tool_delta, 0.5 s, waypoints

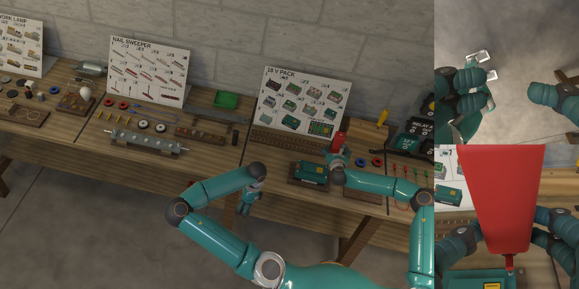R 579 1272 1085, 22 38 90, 97 0 -24, 35, tips 0 -26 145, 12 26 146, -12 26 146. L 198 1314 806, 0 100 0, 56 0 83, 33, tips 0 26 129, 12 -24 131, -12 -24 131. Base. Camera 1485, 5 76 65, 100 -6 0

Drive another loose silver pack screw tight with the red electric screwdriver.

R494500502500499500485t500536483i500466485m500468487 L500501500500500500501t500500500i500500500m500500500
